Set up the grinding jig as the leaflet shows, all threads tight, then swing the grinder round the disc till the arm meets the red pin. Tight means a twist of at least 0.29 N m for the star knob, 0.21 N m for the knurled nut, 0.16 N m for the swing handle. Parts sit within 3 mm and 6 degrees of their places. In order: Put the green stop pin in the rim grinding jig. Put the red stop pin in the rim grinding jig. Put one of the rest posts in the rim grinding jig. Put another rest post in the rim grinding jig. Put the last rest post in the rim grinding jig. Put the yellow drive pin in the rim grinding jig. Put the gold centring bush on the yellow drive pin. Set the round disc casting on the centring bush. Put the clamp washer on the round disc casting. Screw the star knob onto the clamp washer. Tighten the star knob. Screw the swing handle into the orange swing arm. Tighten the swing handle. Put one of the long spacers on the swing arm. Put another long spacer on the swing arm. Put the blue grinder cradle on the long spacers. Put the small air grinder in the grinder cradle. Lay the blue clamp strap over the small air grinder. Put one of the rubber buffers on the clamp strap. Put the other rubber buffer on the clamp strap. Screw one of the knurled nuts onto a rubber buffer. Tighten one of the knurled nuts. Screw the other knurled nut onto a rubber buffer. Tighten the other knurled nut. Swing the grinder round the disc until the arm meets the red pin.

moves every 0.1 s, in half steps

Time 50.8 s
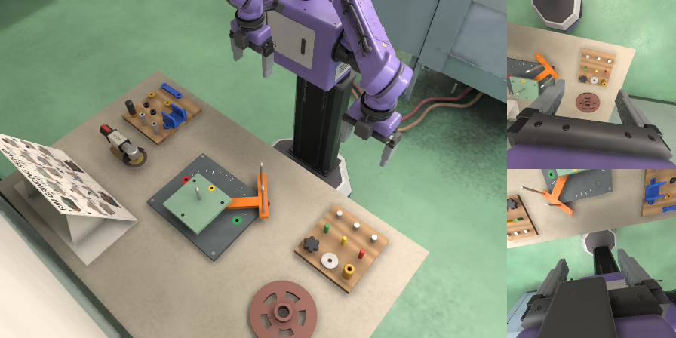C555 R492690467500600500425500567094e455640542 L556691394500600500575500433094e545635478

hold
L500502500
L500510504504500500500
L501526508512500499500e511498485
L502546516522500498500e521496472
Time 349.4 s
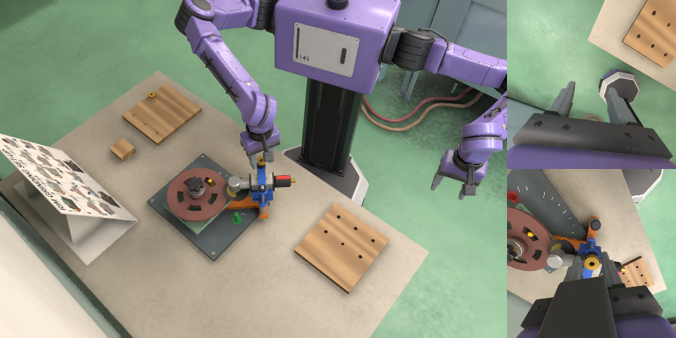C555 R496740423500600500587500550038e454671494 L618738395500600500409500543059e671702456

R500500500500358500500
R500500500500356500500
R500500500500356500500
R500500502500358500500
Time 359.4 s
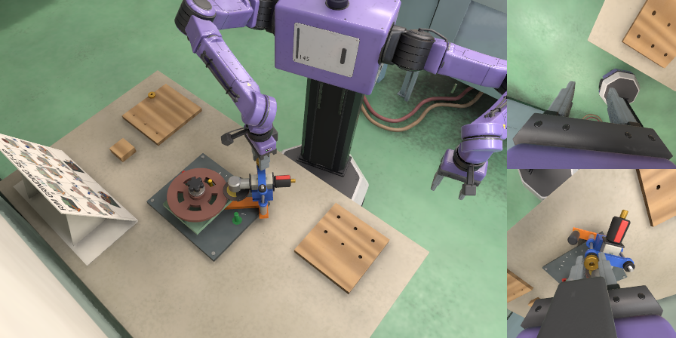C555 R496741423500600500546500411027e455670494 L618738395500600500409500543059e671702456

R498500500500648500500
R498500500500648500500
R498500500500648500500
R498500500500648500500e506492499
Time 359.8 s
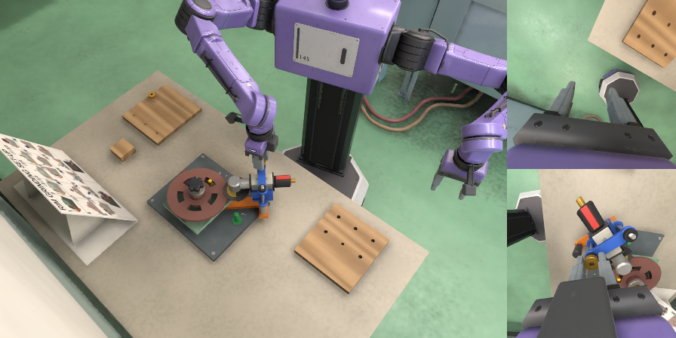C555 R496741423500600500452500412027e455670494 L618738395500600500409500543059e671702456

R498500500500642500500
R498500500500600500500
R498500500500554500500
hold
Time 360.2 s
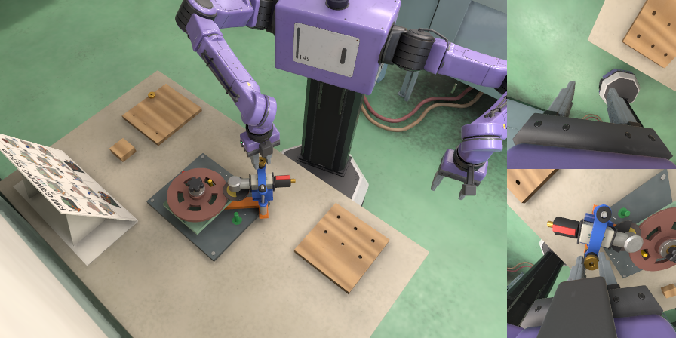C555 R496741423500600500410500457027e455669494 L618738395500600500409500543059e671702456

hold
hold
R498500500500454500511
R498500500500406500500
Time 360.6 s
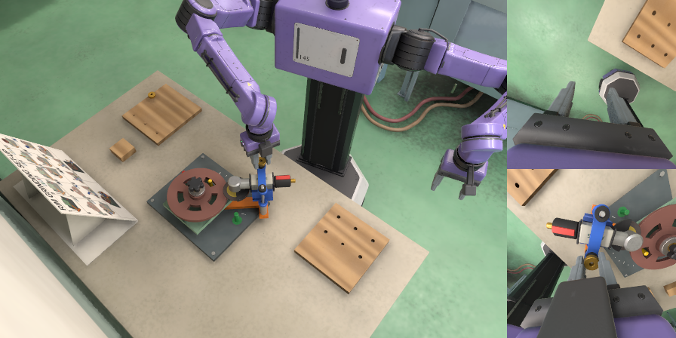C555 R496741423500600500410500456029e455669494 L618738395500600500409500543059e671702456

R500500500500368500500
R500500500500356500500
R502500500500356500500
R500500500500354500500
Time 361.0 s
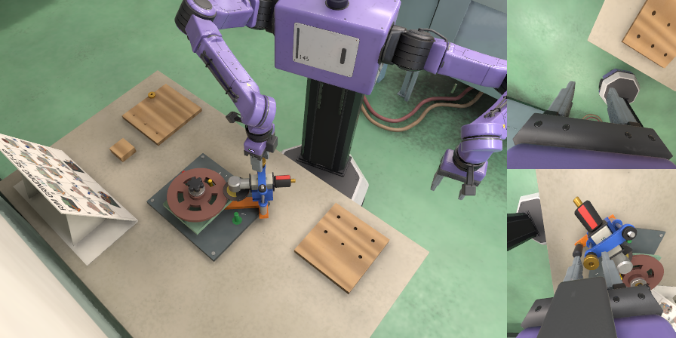C555 R496741423500600500468500405038e455670494 L618738395500600500409500543059e671702456

R500500502500356500500
R500498502500354500500
R500498502500356500500
R500500500500354500500
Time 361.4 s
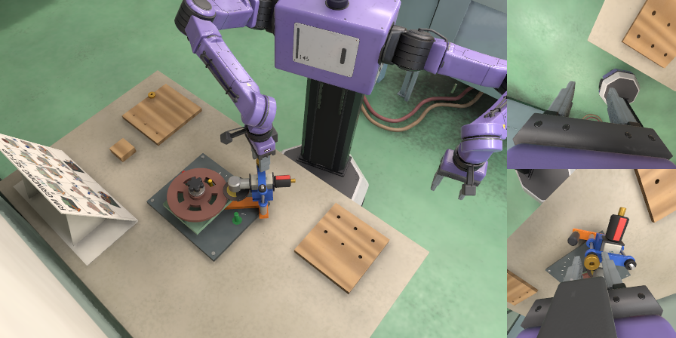C555 R496741423500600500550500413038e455670494 L618738395500600500409500543059e671702456

R500500500500356500500
R500500500500354500500
R500500500500356500500
R500500500500356500500
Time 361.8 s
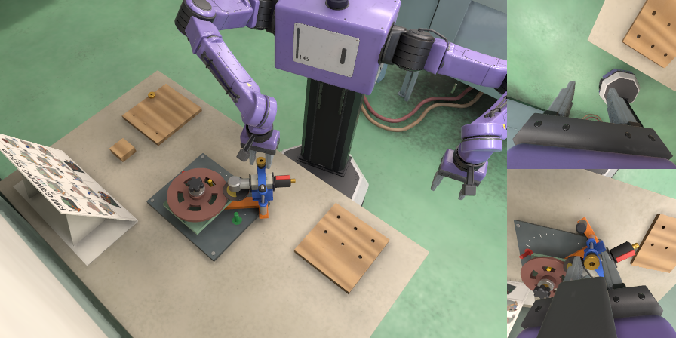C555 R496741423500600500598500480038e455670494 L618738395500600500409500543059e671702456

R500500500500356498500
R500500500500354498500
R498500500500354498500
R500500500500354500500
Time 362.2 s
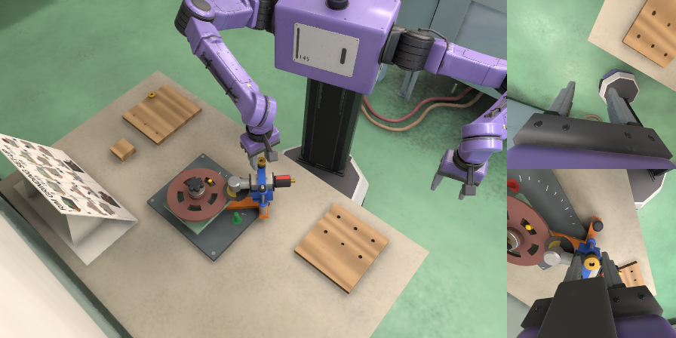C555 R496741423500600500580500560038e454671494 L618738395500600500409500543059e671702456

R500500500500356500500
R500500500500356500500
R500500500500356500500
R500498500500362500500
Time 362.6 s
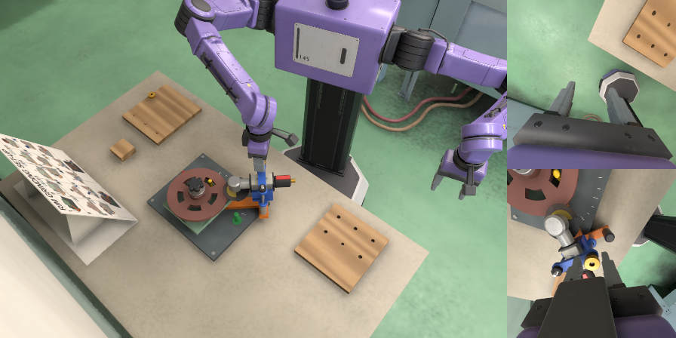C555 R496741423500600500508500600038e454671494 L618738395500600500409500543059e671702456

R500498500500402500500
R500498500500448500500
hold
hold
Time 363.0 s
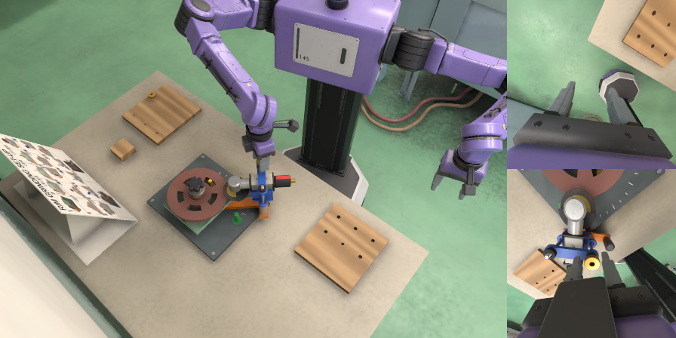C555 R496741423500600500465500594038e454671494 L618738395500600500409500543059e671702456

hold
R500500502500548500462
R500500502500596500500e502494502
R500500500500634500500
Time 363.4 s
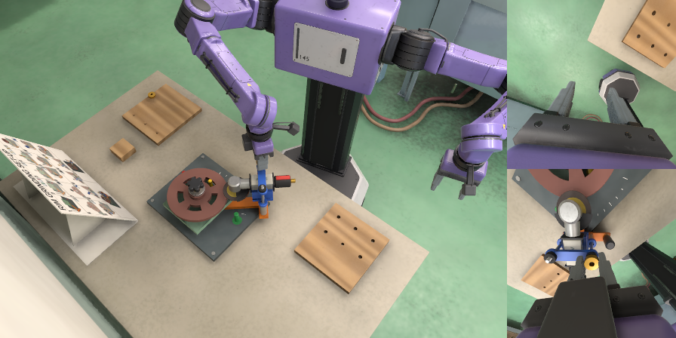C555 R496741423500600500486500599027e454671494 L618738395500600500409500543059e671702456

R500500500500644500500
R500500500500646500500
R500500500500646500500
R500500500500646500500
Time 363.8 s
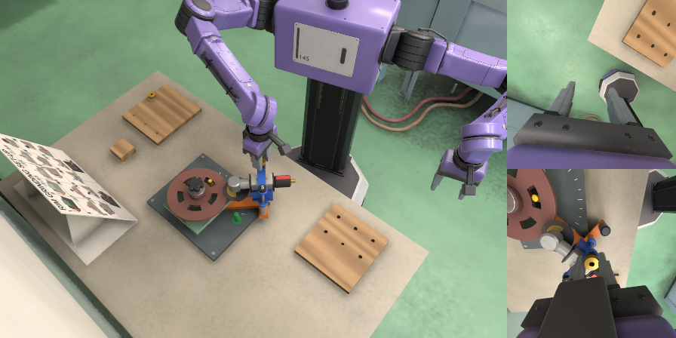C555 R496741423500600500565500576027e455671494 L618738395500600500409500543059e671702456

R500500500500646500500
R500500500500646500500
R500500500500646500500
R500500500500646500500
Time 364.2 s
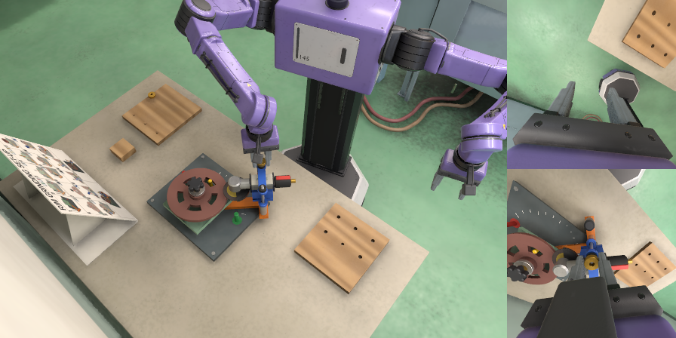C555 R496741423500600500599500512027e454671494 L618738395500600500409500543059e671702456

R498500500500646500500
R498500500500646500500e504492502
R498500500500646500500
R498500500500648502500
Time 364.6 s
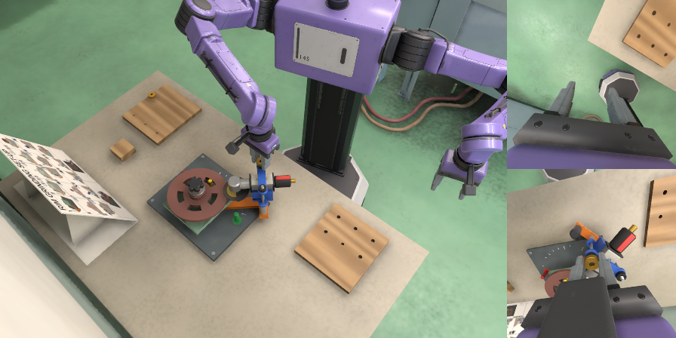C555 R496741423500600500567500426027e455670494 L618738395500600500409500543059e671702456

R498500500500640502500
R498500500500600502500
hold
R498500500500516500500
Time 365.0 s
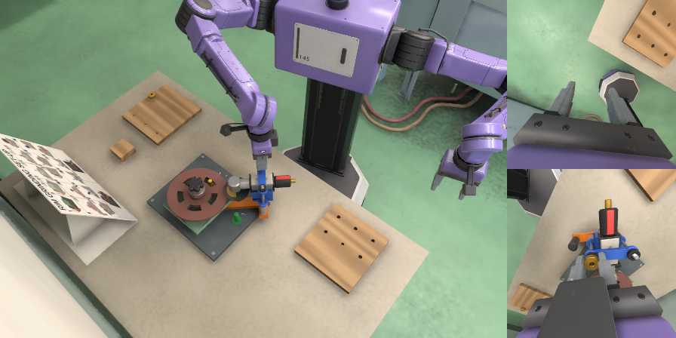C555 R496741423500600500509500400027e455670494 L618738395500600500409500543059e671702456

hold
hold
R498500500500500500513
hold
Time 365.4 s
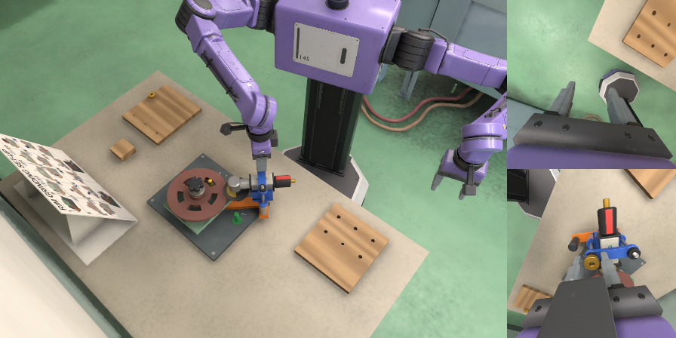C555 R496741423500600500508500400040e455670494 L618738395500600500409500543059e671702456

hold
hold
R502496502
R500478502
R495460509500496500500
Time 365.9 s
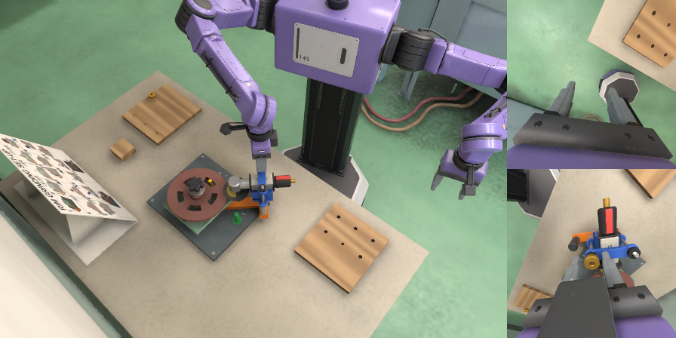C555 R496741423500600500508500400040e455669494 L618738395500600500410500543059e671702456

R469456533500480500500
R440466564500460500500
R411486593500444500500
R394502609500434500500
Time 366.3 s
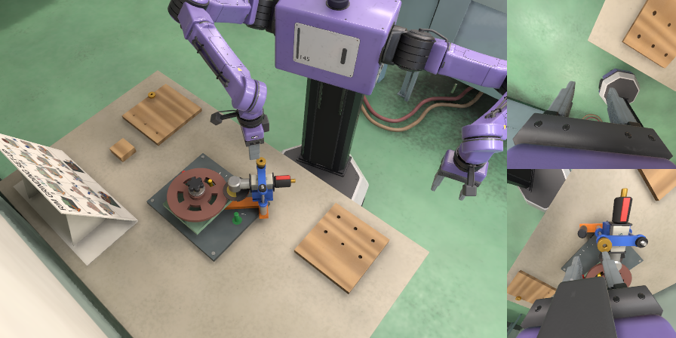C555 R488734431500600499526499403040e448666504 L618738394500600500409500543059e671702456

R389518615502430500500
R389526617502428500500
R391532617502428502500
R391534617502428502500
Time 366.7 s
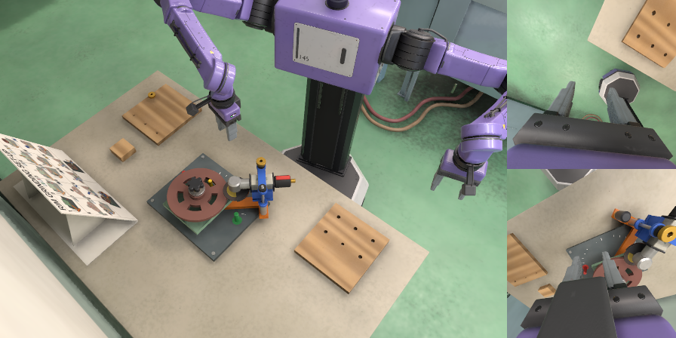C555 R470737450500600499562499421040e434669526 L618738395500600500409500543059e671702456

R389536617502428502500
R389538617502428502500
R389540617502428502500
R391540615502428502500
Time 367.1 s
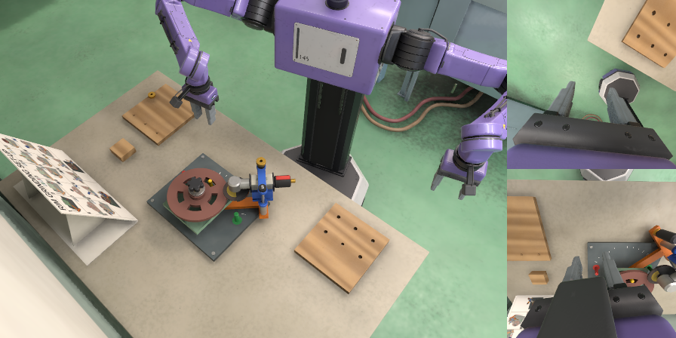C555 R451743470500600499588499453040e427679550 L618738395500600500409500543059e671702456

R395542615502428502500
R396544613502428500500e516678621
R396548613502428500500e539682607
R393550615504430502500e555646593
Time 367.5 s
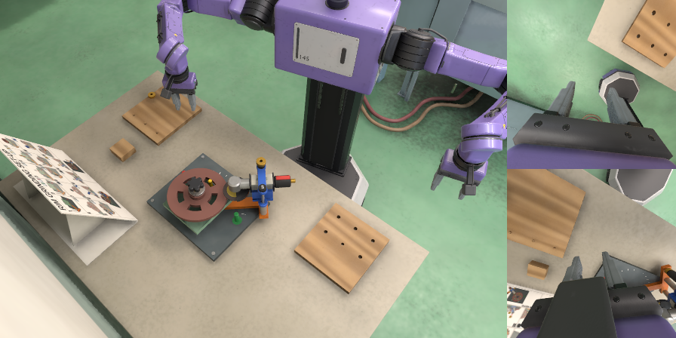C555 R433750488501600498600499494040e429707572 L618738395500600500409500543059e671702456

R391552617504430504500
R393550617504430504500
R393552617504430504500
R393552615504432502500
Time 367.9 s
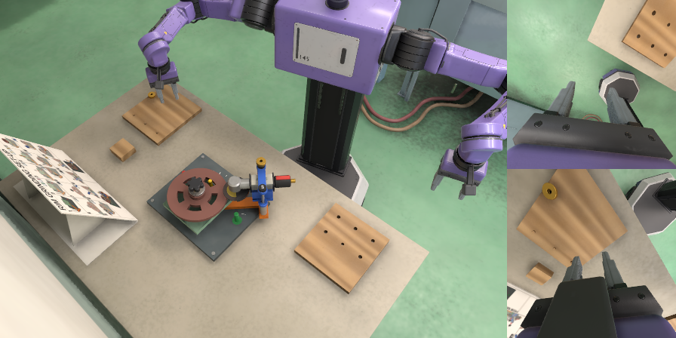C555 R416759507501600499594500534040e440722586 L618738395500600500409500543059e671702456

R394556613502432502500
R400556606502436502500
R416550589502446502500
R436542568502460502500
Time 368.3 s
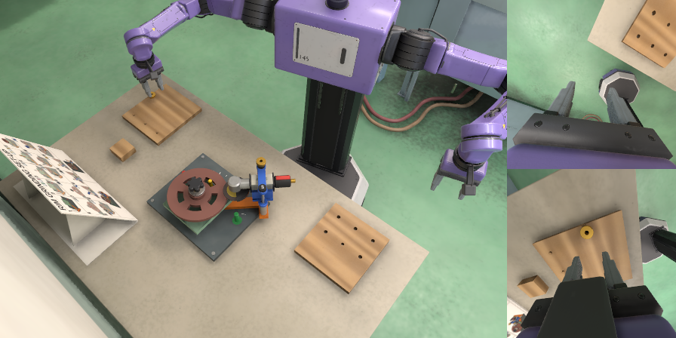C555 R401767523501600499578500563040e447722594 L618738395500600500409500543059e671702456

R460532542502474502500
R476522524
R489512511500494502500
hold
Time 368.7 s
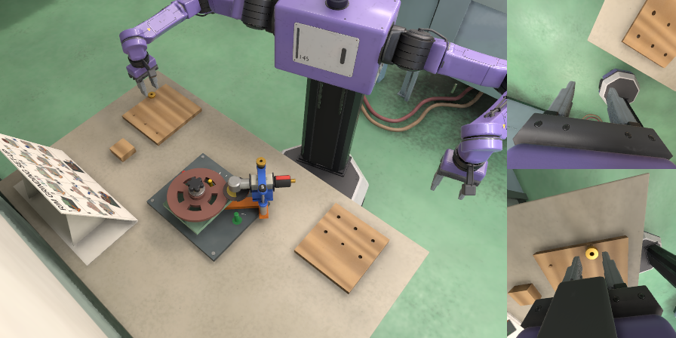C555 R394772531500600500567500574040e448722595 L618738395500600500409500543059e671702456

hold
R500500500
hold
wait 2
R500516500
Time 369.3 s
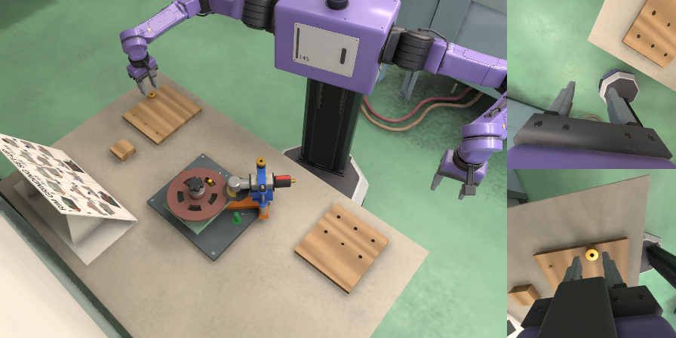C555 R394772531500600500567500574040e448722595 L618738395500600500409500543059e671702456

R502532500
R502544500e504518496
R500544500e504518496
R500530500500500500500e502512496
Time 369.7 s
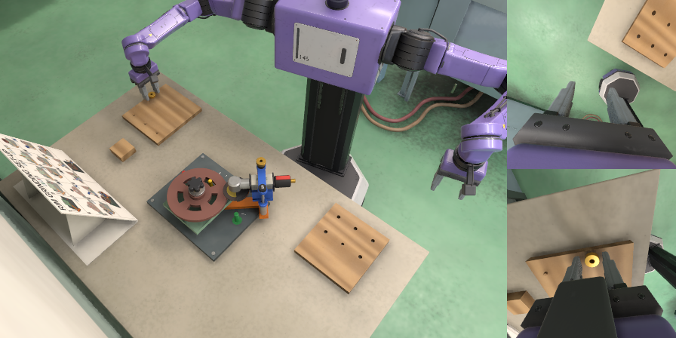C555 R394779531500600500567500574040e448724594 L618738395500600500409500543059e671702456

R500516500e502506498
hold
hold
hold
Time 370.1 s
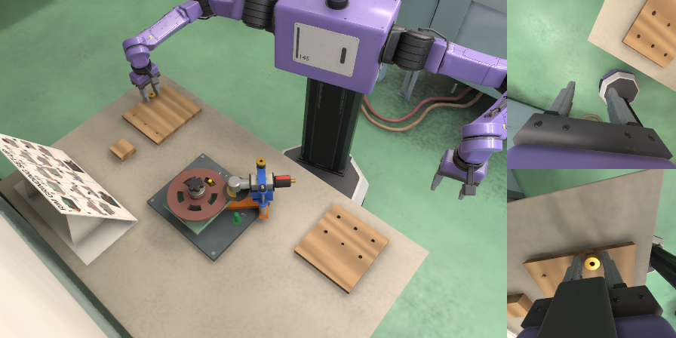C555 R394780531500600500567500574040e449725594 L618738395500600500409500542059e671702456

R500500500500500500460
hold
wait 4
R502498500
R506486495500498500500
